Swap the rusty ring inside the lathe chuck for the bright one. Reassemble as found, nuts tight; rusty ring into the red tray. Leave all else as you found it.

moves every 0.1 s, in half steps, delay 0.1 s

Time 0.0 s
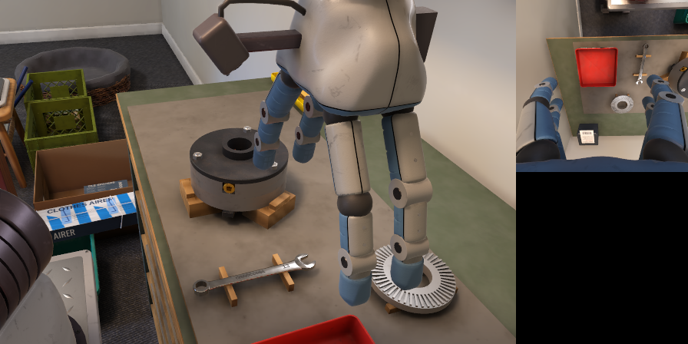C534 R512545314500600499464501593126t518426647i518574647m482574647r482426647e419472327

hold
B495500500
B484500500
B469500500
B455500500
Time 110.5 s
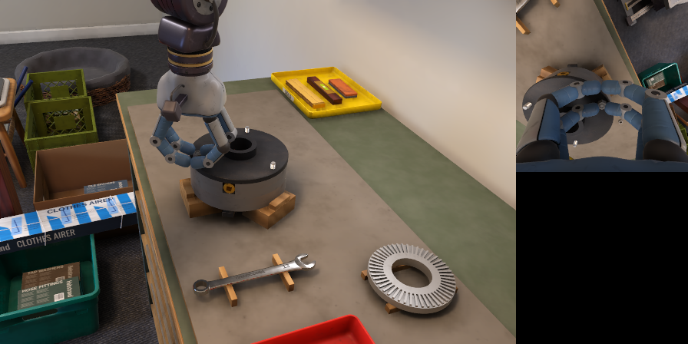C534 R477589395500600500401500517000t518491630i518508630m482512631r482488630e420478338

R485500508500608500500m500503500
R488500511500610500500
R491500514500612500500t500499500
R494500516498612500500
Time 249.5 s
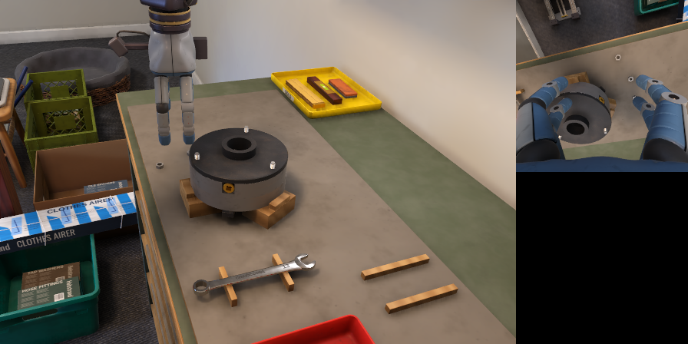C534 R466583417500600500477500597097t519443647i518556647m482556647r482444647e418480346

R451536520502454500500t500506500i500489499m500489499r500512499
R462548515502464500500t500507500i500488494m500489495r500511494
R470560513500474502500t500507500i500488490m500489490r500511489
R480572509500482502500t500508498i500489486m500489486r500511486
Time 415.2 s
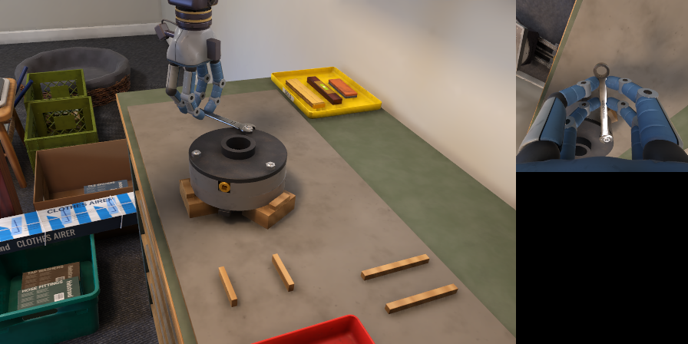C534 R473588439500600499560501580007t518489646i518512645m482513646r482490646e427491364

R512498516500520500500
R509500510500514498500
R506500507500508498500
hold
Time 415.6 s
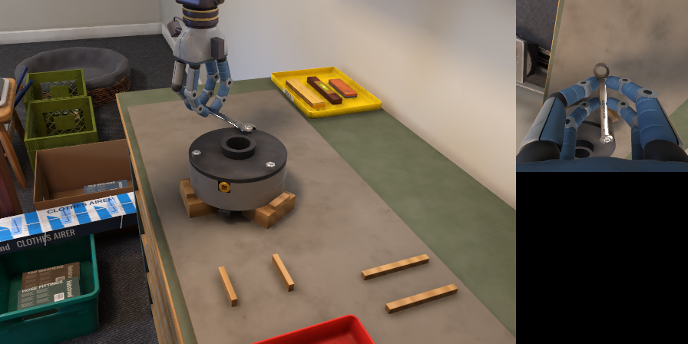C534 R476588441500600500570500572007t518489646i518512645m482513646r482490646e428493367

hold
hold
R506498507502506500500
R511498512502514500500
R516500515500520500500
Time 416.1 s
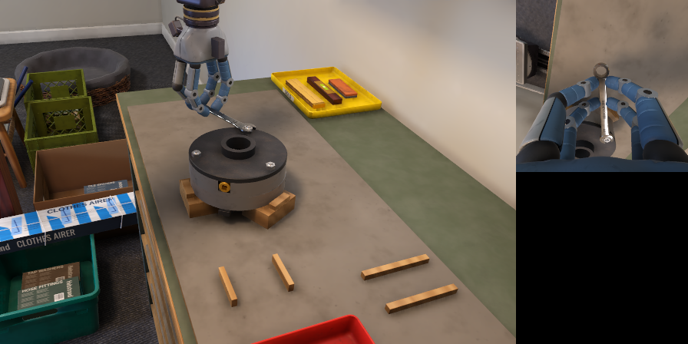C534 R476587442500600500572500570007t518489646i518512645m482513646r482490646e429494367

R518500516500522500500
R520500516500524500500
R520498516500524498500
R522500515500524498500
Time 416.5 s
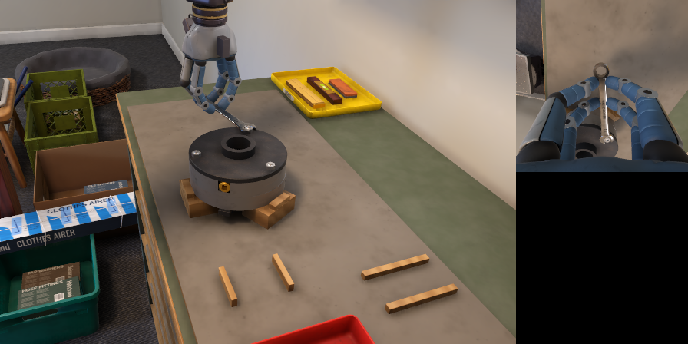C534 R479587445499600500582501558007t518489646i518512645m482513646r482490646e431497370

R524498515500524500500
R524500513500524500500
R524500513501524498500
R525498510501524498500t501524487i499474487
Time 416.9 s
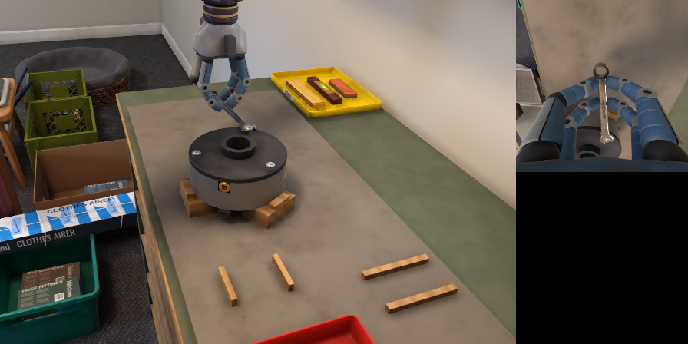C534 R484588448499600499591501542007t518489646i518512645m482513645r482490646e434500373

R525500510500524500500
R522500507500520500500
R518498506500516498500
R514498505500510498500
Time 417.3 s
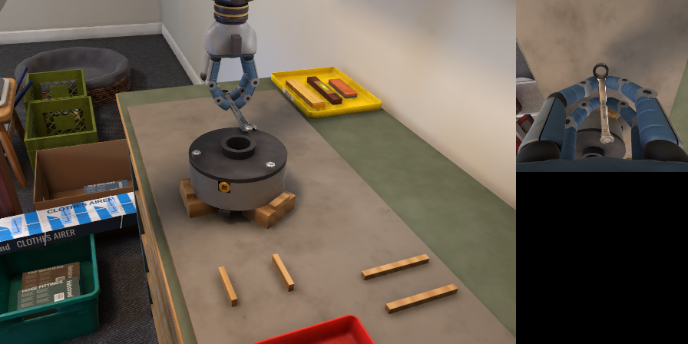C534 R488588450499600500596501527007t518489646i518512645m482513646r482490646e437503374

R511500502500506498500
hold
hold
R511498502502506500500
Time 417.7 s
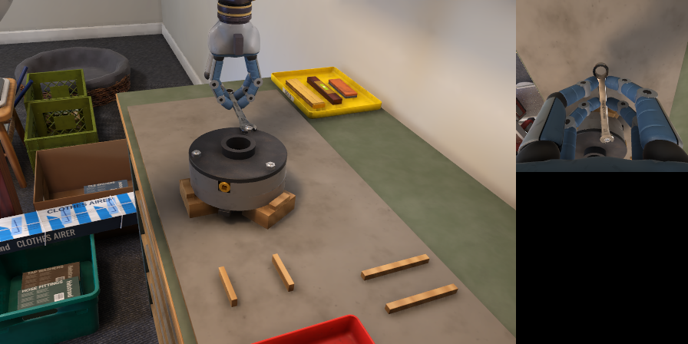C534 R489588450500600499597500522007t518489646i518512645m482513646r482490646e437504375

R515498505500512500500
R519500504500516498500
R521500503500518498500
R523498503500520500500
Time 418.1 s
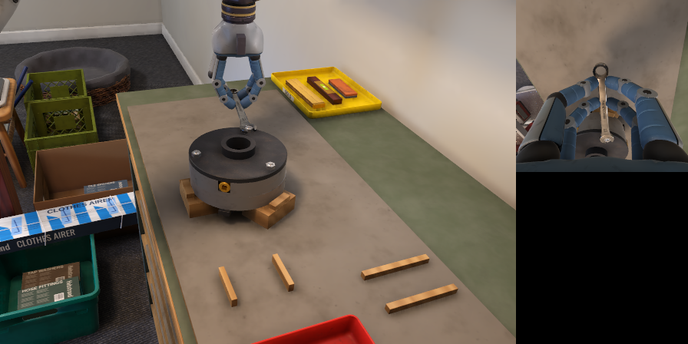C534 R491588451500600500599500516007t518489646i518512645m482513646r482490646e439505376

R525500502500520500500
R519498504500516498500i499476487m500468481
R515498503501512498500
R513498503501510498500i499477488
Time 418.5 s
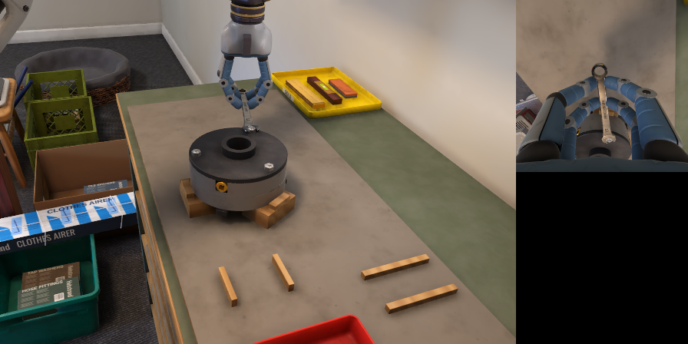C534 R495588451499600499600501503007t518488647i518511645m482513646r482491646e441508377

hold
R507500502
hold
hold
hold
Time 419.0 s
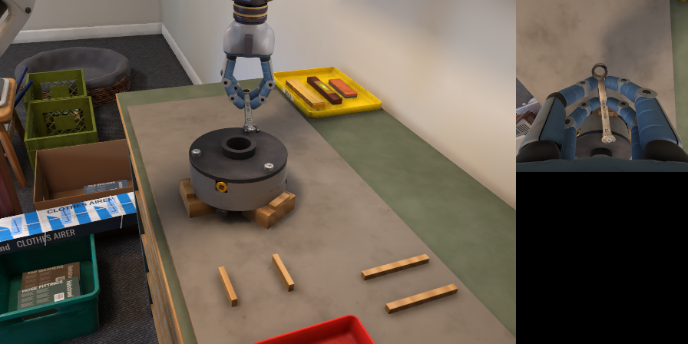C534 R496588451500600500600500500007t518488647i518511645m482513646r482490646e441508377

R492498500500492500500t501524487i499479490m499470483r499528483
R482498500500482500500t501523488i499481491m499471484r499527485
R484498500i499481491m499472485r499526486
R492500500500496500500t501521489i499480490r499525486
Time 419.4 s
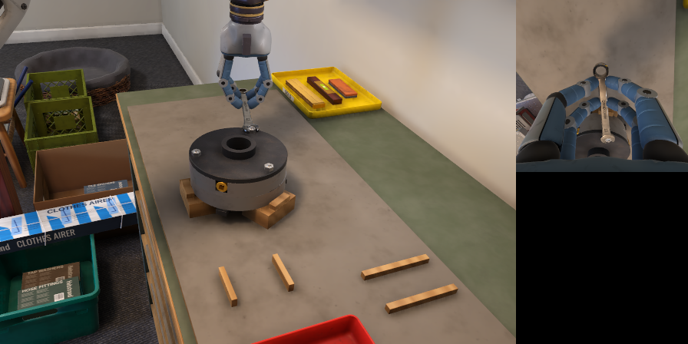C534 R494588451500600500600500508007t518489646i518512646m482514646r482491646e440507376

Rt500520490m499472486r499524487
Ri499480491
Rt500519490i499480491m499473486r499523488
R497500505i499480491
R496498507i499480491
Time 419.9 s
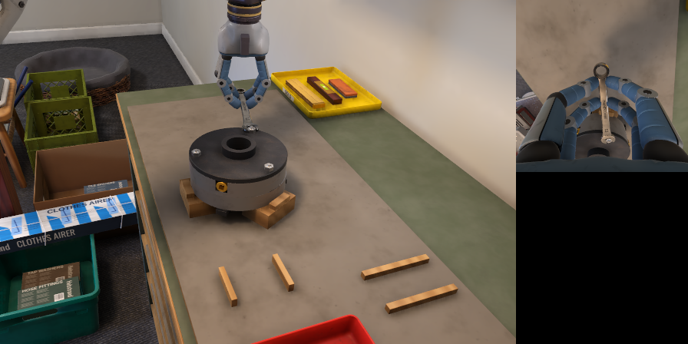C534 R494588451500600500600500509007t518489646i518513646m482514646r482491646e440506376

R494498510r499522488
R496498511r499522488
R496500511
R494500510
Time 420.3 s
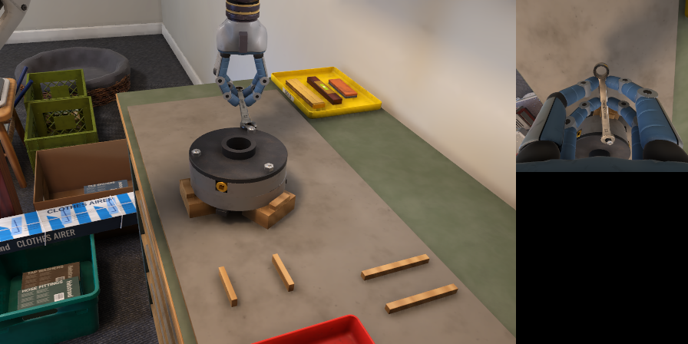C534 R493587454500600500600500509007t518489646i518513646m482514646r482491646e440508377

R494500510
R498500507
R499500504
R500500502
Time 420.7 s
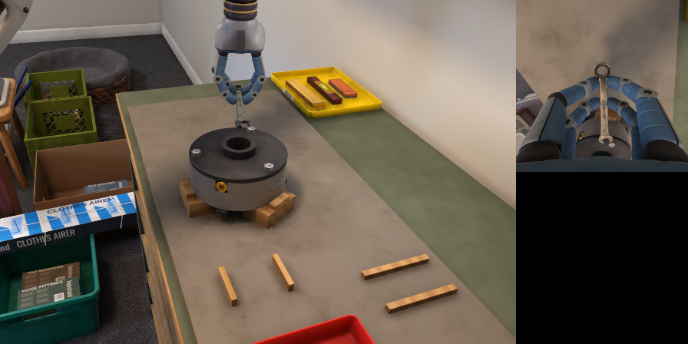C534 R492587455500600500600500508007t518490646i518513646m482514646r482491646e439509379

hold
hold
R501488498
R503478497500502500500
R507472494500506500500
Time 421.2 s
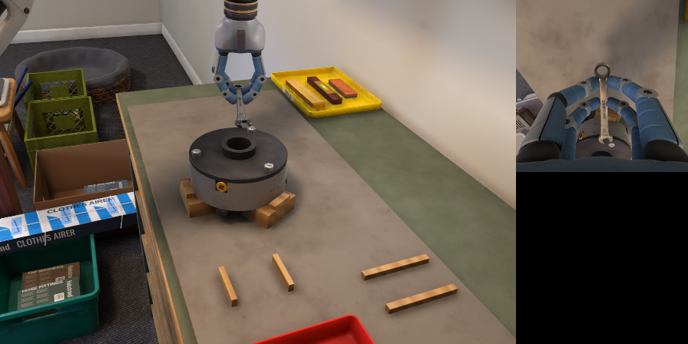C534 R492587455500600500600500508007t518490646i518513646m482514646r482491646e439509379

R514476488498510500500
R522482478498518500500
R531494468500526500500
R547498456500536498500t501518491i499478490r499523488
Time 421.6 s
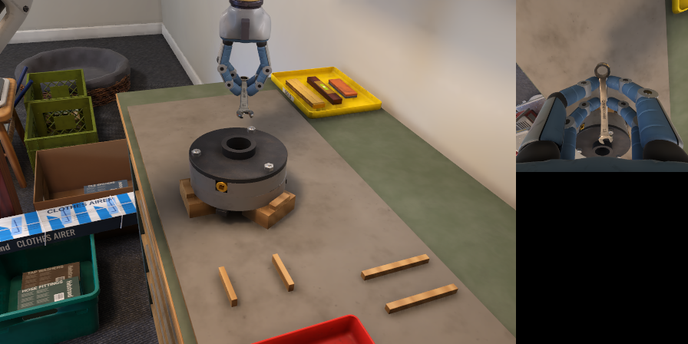C534 R495582453500600500600500500007t518490646i518513646m482514646r482491646e441508377

R560500442500546498500
R572500431500556500500
R582500421500564500500
R587504417498568500500
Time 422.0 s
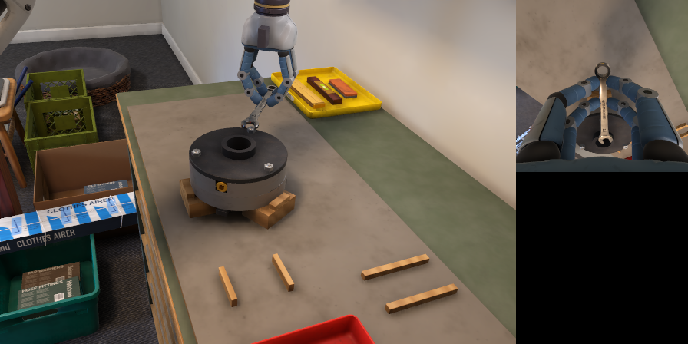C534 R507581440500600500594500466007t519490646i518513646m482514646r482491646e446506370

R587502417498568500500
R584504422500566500500
R577500426500560498500
R564500440498550499500
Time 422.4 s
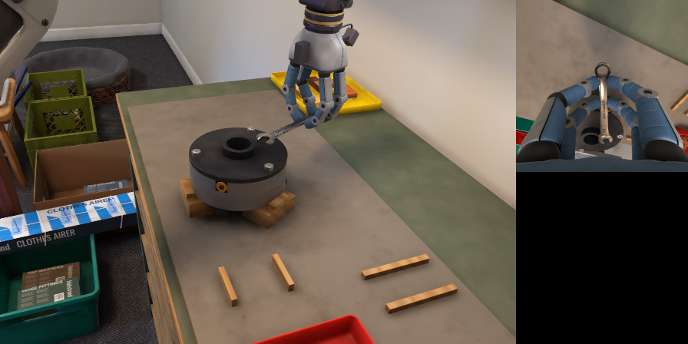C534 R526582423499600500565500424007t519490646i518513646m482514646r482491646e455507363

R549502453498540500500
R533506467500528500500
R522506478500516498500
R512512489500508498500
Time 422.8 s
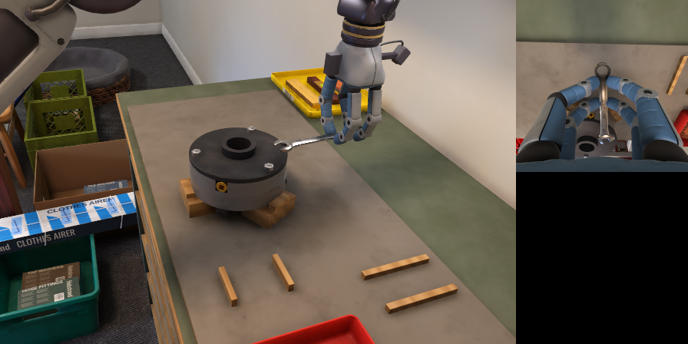C534 R538583412500600500538500408007t519490646i518513646m482514646r482491646e461509358

R505516495500504500500
R501510498
hold
hold
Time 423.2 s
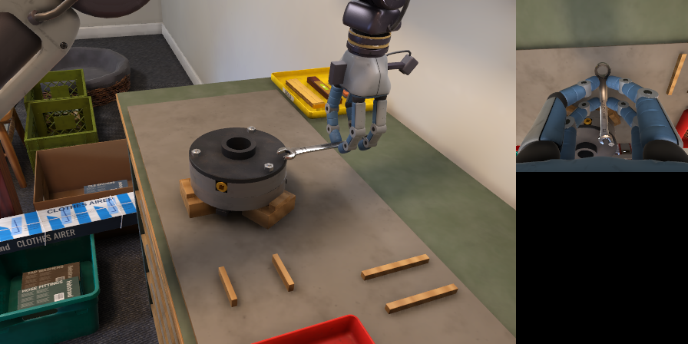C534 R539585410500600500534500406007t519490646i518513646m482514646r482491646e462510358

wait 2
R497504497
R492510492
R489510488500498500500
R489508488
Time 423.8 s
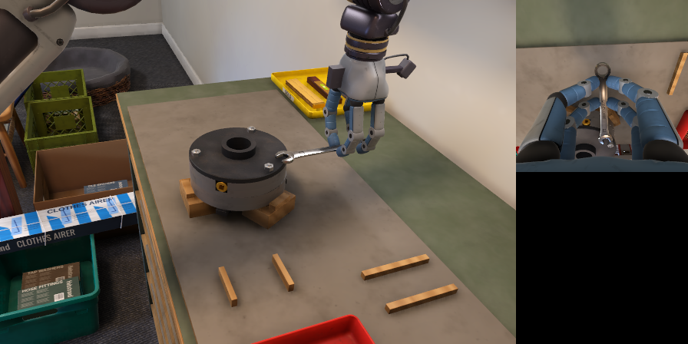C534 R538587409500600500535500406007t519490646i518513646m482514646r482491646e461509357

R489506490t500517492i500477489
R490502492
hold
R498500499
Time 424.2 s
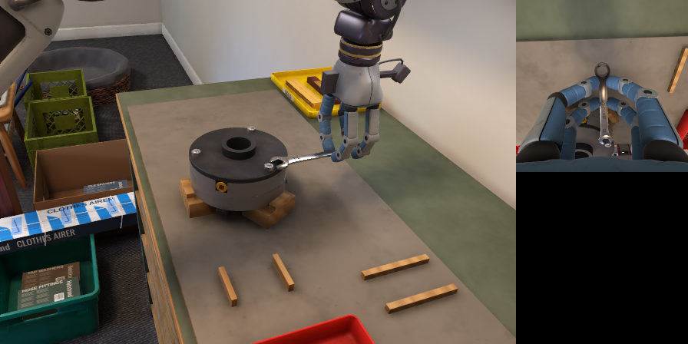C534 R536588407500600500536500407008t519490646i518513646m482514646r482490646e459506356

hold
hold
hold
R495500497
R492500494
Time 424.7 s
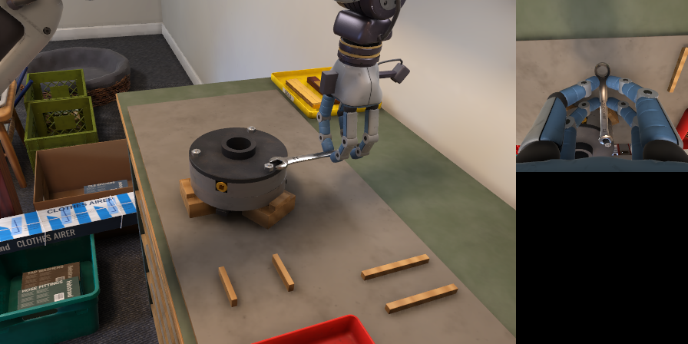C534 R536588407500600500536500407007t519490646i518513646m482514646r482490646e459506355

R492498494
R492500494
R490498494
R490498492
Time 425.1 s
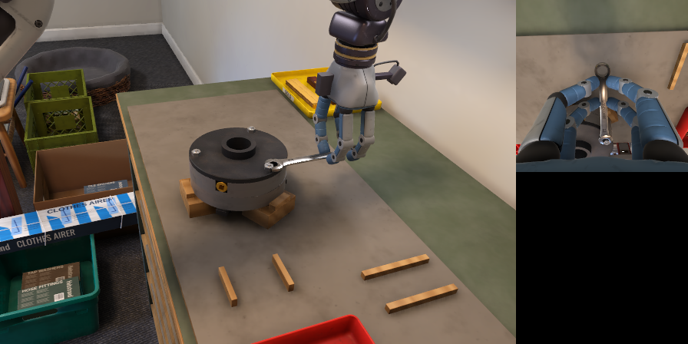C534 R534588405500600500536500407007t519490646i518513646m482514646r482490646e458504355

R490500492
R492500494
hold
R500500500
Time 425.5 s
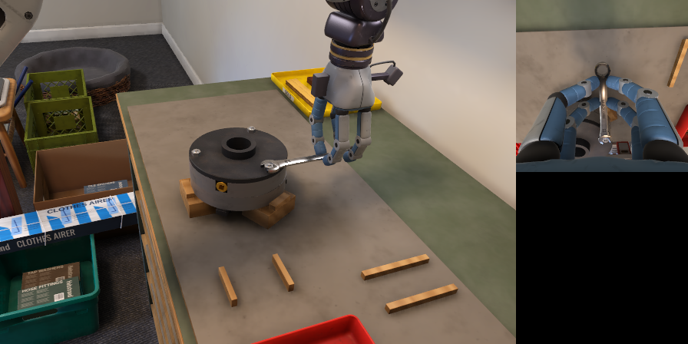C534 R533588404501600500535500407007t519490646i518513646m482513646r482490646e456502353

R500500502
hold
hold
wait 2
R504500491500510502500t500520489i500473486m500471484r500527485
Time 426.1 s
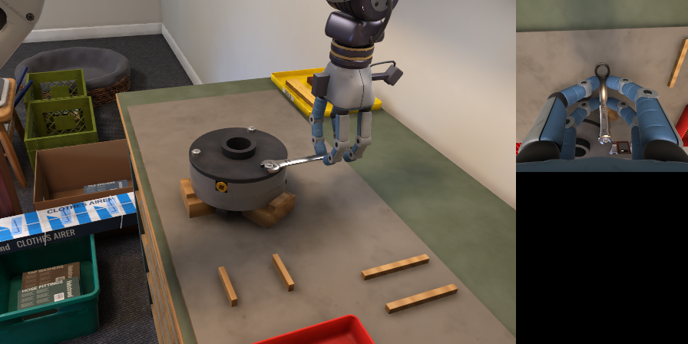C534 R533588404500600500536500407007t519490646i518513646m482513646r482490646e456502354

R508500482499520502500t500522488i500471484m500468482r500529483
R510500473498528500500i500470483m500468481r500530483
R509498467500534500500r500530482
R507498461500536500500t500523487i500472484
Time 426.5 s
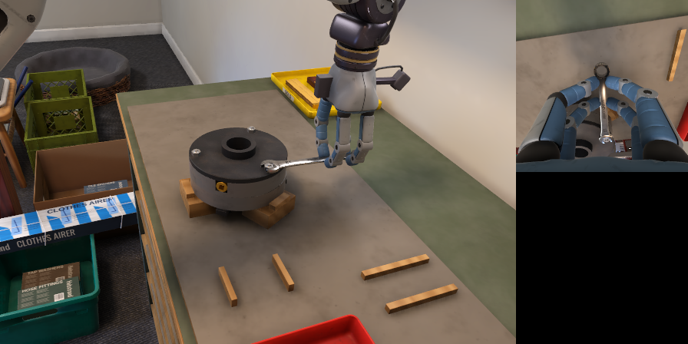C534 R534588401500600500524500403007t518490646i518512645m482513646r482490646e457502352

R507500459500536500500
R503500460498536500500
R500498459498538500500
R498498459498538500500
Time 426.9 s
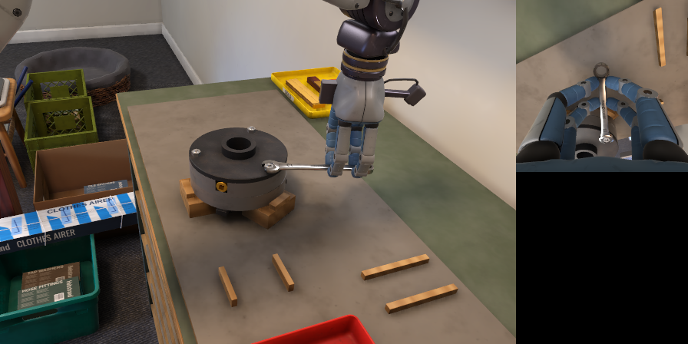C534 R535588394500600500497500400007t518489646i518512645m482513645r482490646e457500348

R494500458498536500500
R492500459498536500500
R490498459500538500500
R486500460498538500500
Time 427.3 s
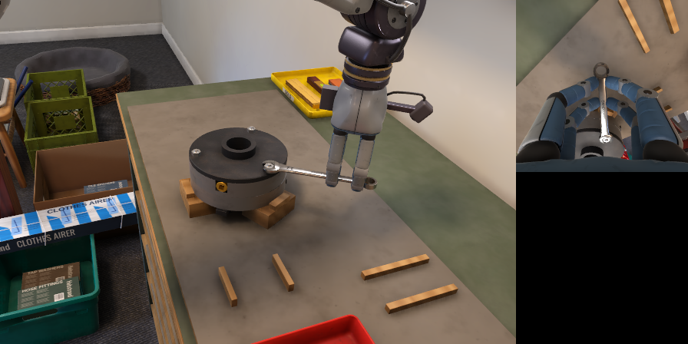C534 R534588386500600500471500404007t518489646i518512645m482513645r482490646e455496344

R484500461498538500500i500474486
R481500463498536500500
R479498466499534502500
R484498475499524502500
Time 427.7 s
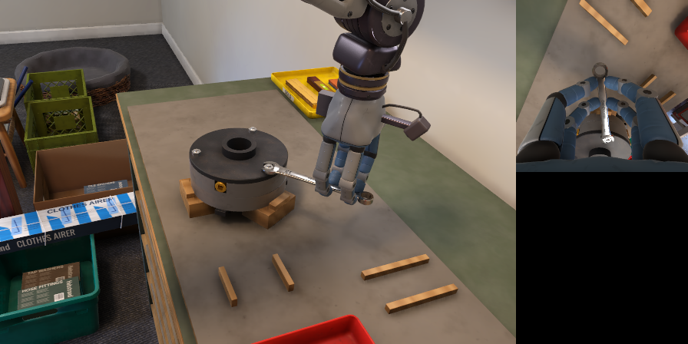C534 R531588378500600500446500416007t518488646i518511645m482513645r482490646e452493340

R488500484498514500500
R491500490498510500500
R491500490499508502500
R491500490499508502500
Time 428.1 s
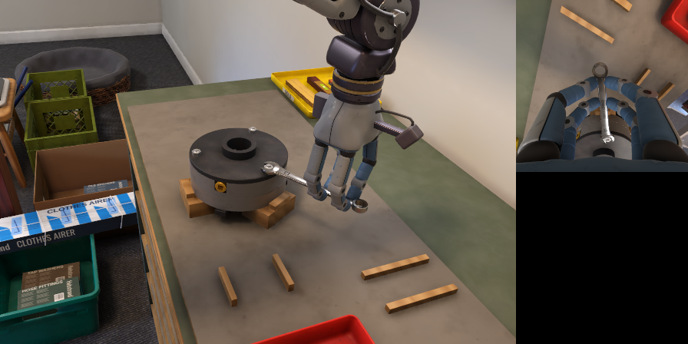C534 R529588375501600500436500423007t518488646i518511645m482513645r482490646e450491338

R491500490500508502500
R491500490500508502500
R492500492499508502500
R492500494i500475487m500469482
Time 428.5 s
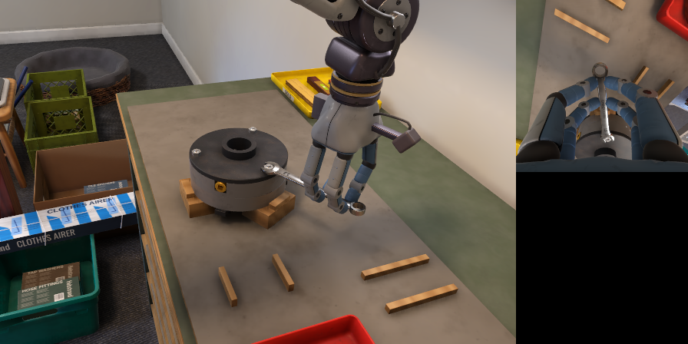C534 R529588374500600500433500426007t518488646i518511645m482513645r482490646e449490337

hold
hold
hold
R503500505500490500500t501524487i500477489m500471484r500529484
R510500514500480500500t501523488i500479490m500472485r500527485
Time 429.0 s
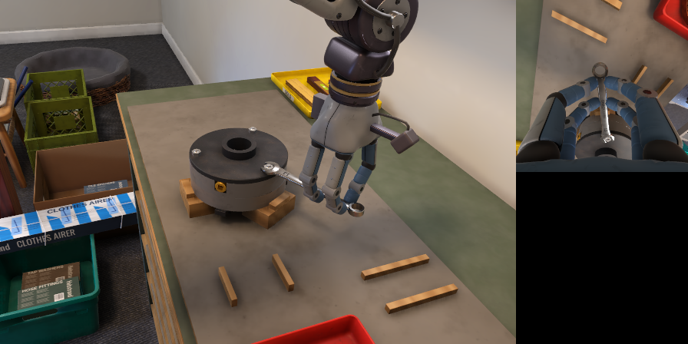C534 R528588374500600500431500427007t518488646i518511645m482513645r482490646e449490337

R509500512500486502500t500521489m500473486r500526486
hold
R500500502500500500500t500519490i500478489m500473486r500525487
Rm500474486r500524487
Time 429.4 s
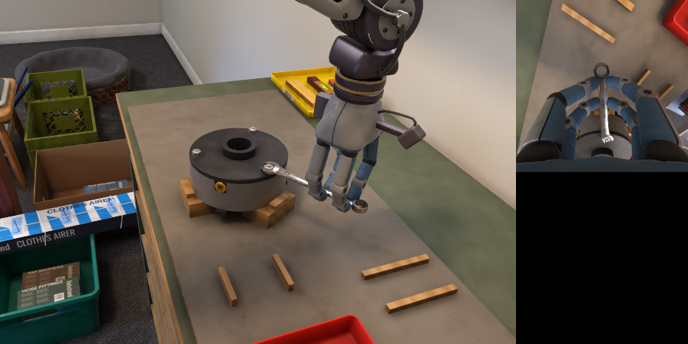C534 R530588376499600500439500421007t518489646i518513646m482513646r482490646e451491338

hold
R504500499i500479490m500474487
R508500498
R510500498r500523488
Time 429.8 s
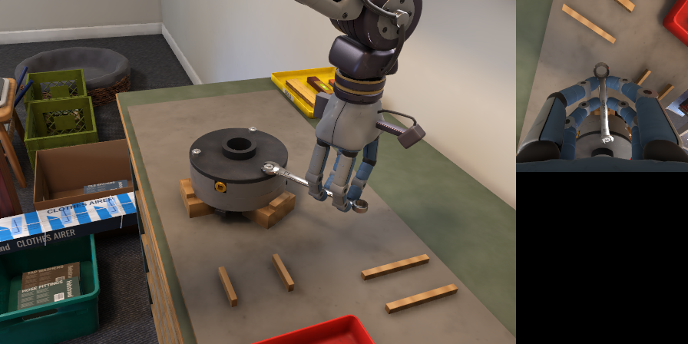C534 R530588376500600500439500421007t518489646i518513646m482513646r482490646e451492338

R512500497
R511500495
R511500495
R510500498
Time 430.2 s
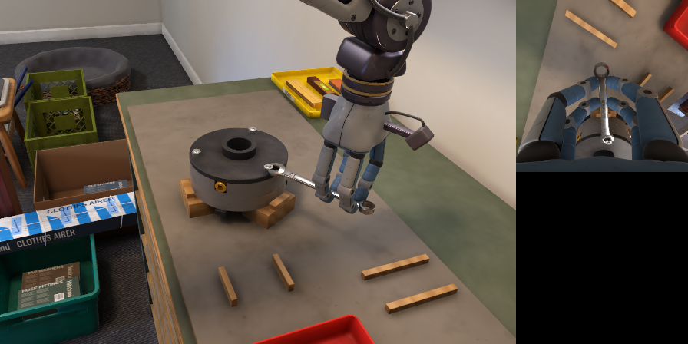C534 R532588375500600500439500421007t518489646i518513646m482514646r482490646e452493338

R508500498
R503498497
hold
hold
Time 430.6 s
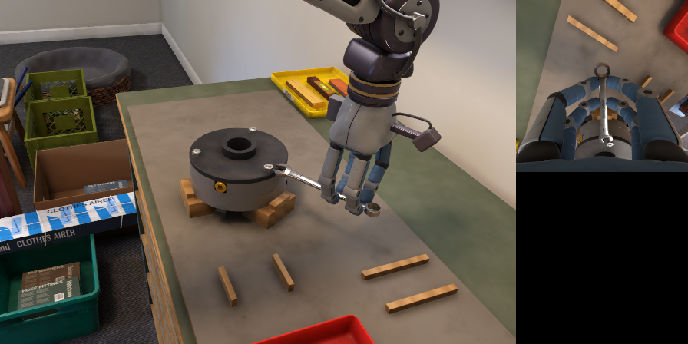C534 R534588374500600500439500421007t518490646i518513646m482513646r482490646e453493338

hold
R500488500
R500478500500496500500
R498474499500490500500
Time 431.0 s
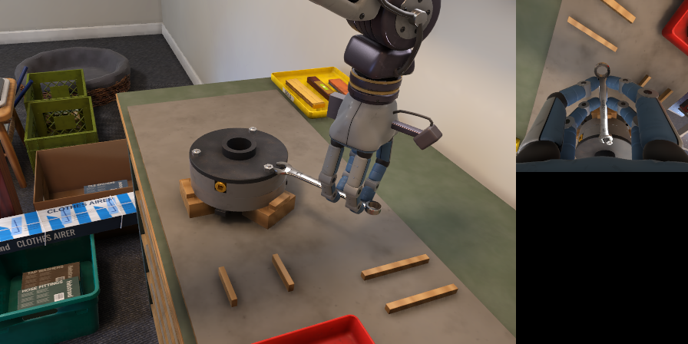C534 R534586374500600500439500421007t518490646i518513646m482513646r482490646e453493338

R493476498500482500500
R488484495500472500500
R486494493502458500500
R479502489502440500500
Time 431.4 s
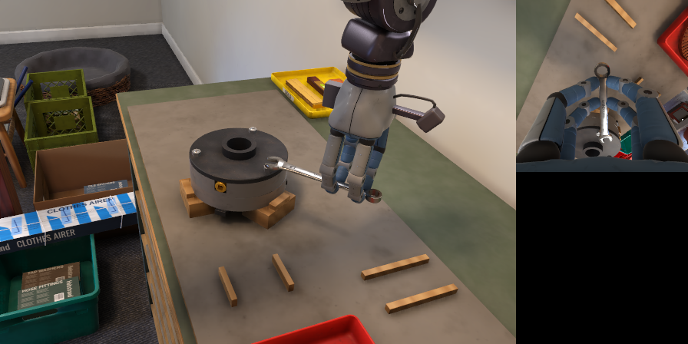C534 R532582374500600500454500411007t518490646i518513646m482513646r482490646e451491337

R474504486500424500500
R469508483500412500500
R467508481500406500500
R467506481500404500500
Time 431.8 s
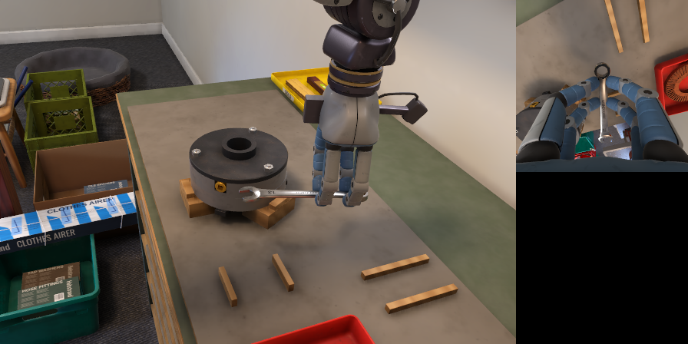C534 R526583370500600500512500401007t518490646i518513646m482513646r482490646e446488335

R467506481500404502500
R467508481500404502500t500518491
R467508483500404500500
R467506483500404500500
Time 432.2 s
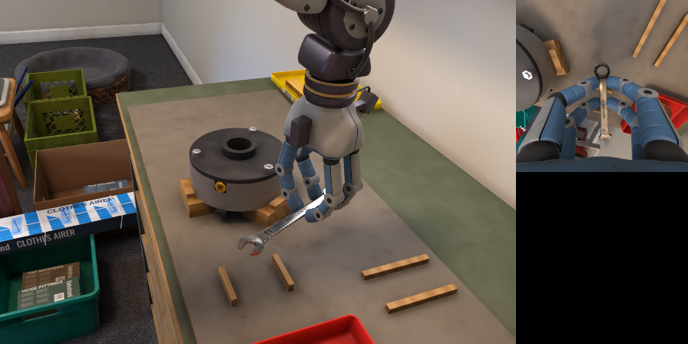C534 R519585366500600500575500434007t518490646i518513646m482513646r482490646e441484332

R467506481500404500500
R467508481500404500500
R467506481500404502500
R467506481500404502500
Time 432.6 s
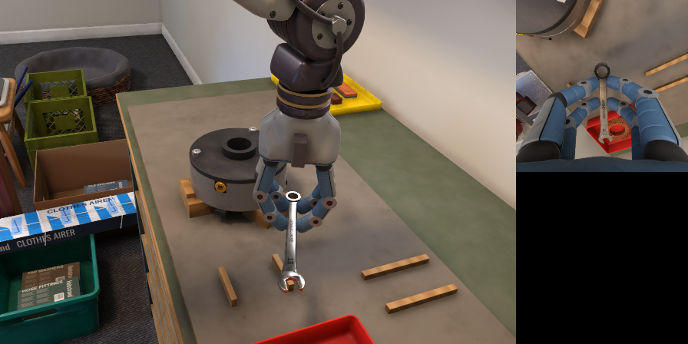C534 R511587362500600500600500500007t518490646i518513646m482513646r482490646e435481329

R467506481500404500500
R467508481500404500500
R467508481500404500500
R467508483500404500500
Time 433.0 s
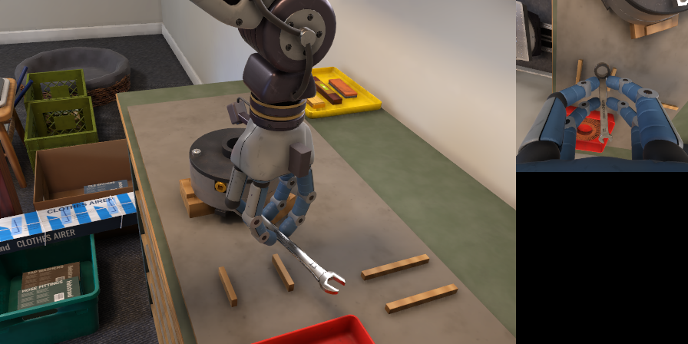C534 R504589358500600500575500567007t518490646i518513646m482513646r482490646e430478327

R467506483500404500500
R469506483500408500500
R470506485500416500500
R474514488500430500500
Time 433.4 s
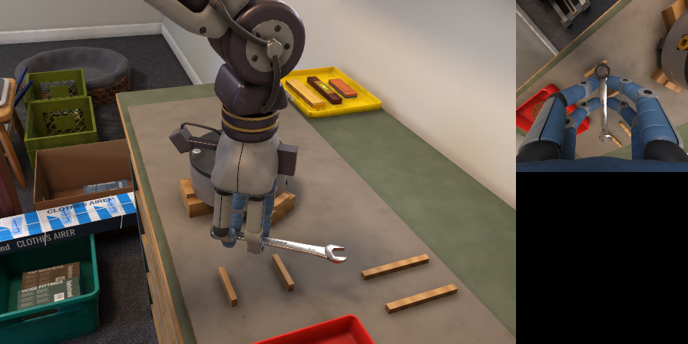C534 R497590354500600500514500599007t518490646i518513646m482513646r482490646e425476324

R481520490500444500500
R486530491500458500500
R488540495500468500500
R493552496500478500500
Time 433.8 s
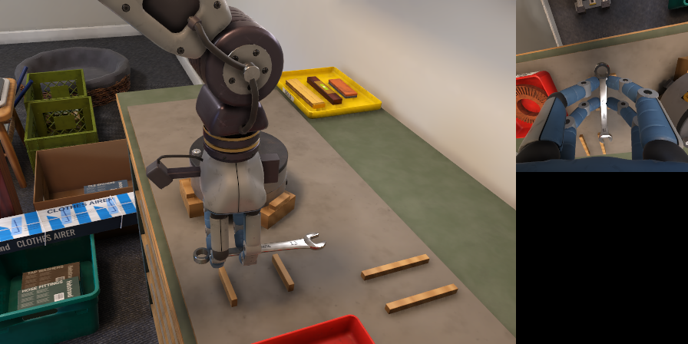C534 R493596352500600500475500597007t518490646i518513646m482513646r482490646e423476323

R495558497500488500500
R498548499
R500530500500498500500
R500514500
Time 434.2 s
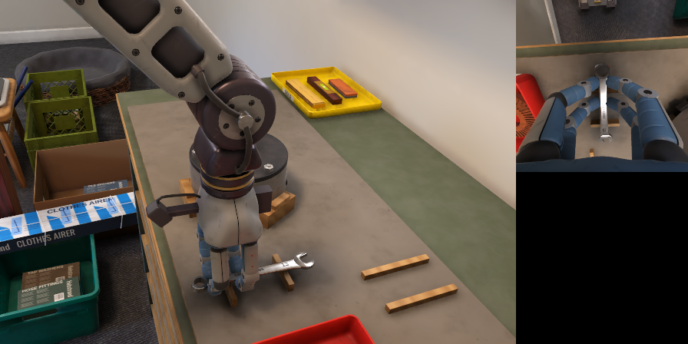C534 R492606352500600500467500594007t518490646i518513646m482513646r482490646e429478326

hold
hold
R500500500
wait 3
R500500500
hold
Rt501517492i500478489
hold
Rt501516492m500475488r500522489
Rt500508497i500489496m500488495r500511496
R500502500t499500500i500499500m500499500r500501500
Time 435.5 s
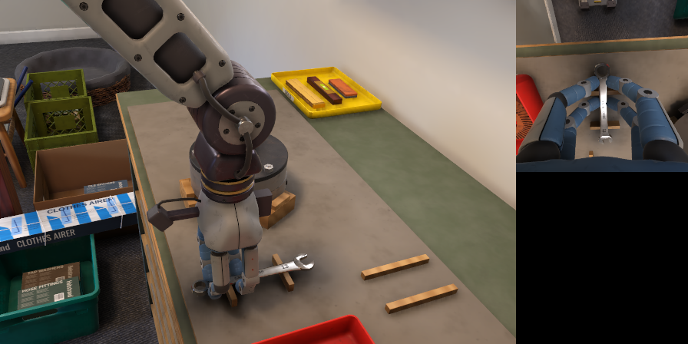C534 R492607352500600500466500594008t519490646i518513646m482513646r482490646e430478326

Rt499500500i500501500m500501500r500499500
R500504500500498500500t500500499
Rt500499499i500501499m500501499r500500499
Ri500501500m500501500r500499500
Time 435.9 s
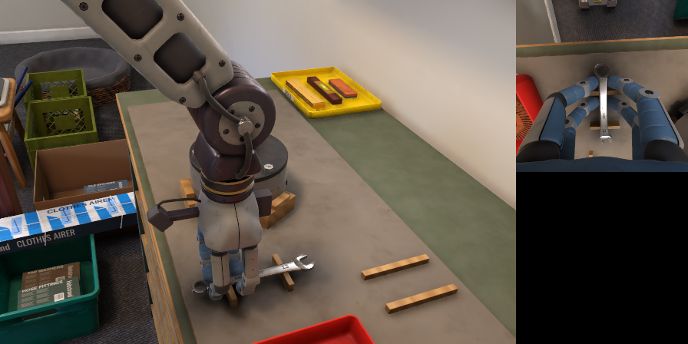C534 R492607352500600500466500594011t518488646i518515646m482515646r482488647e430478326

Rt500494500i500505500m500505500r500495499
Rt500491500i500508500m500508500r500488499
Rt500492501m500507501r500491500
Ri500503501m500504501
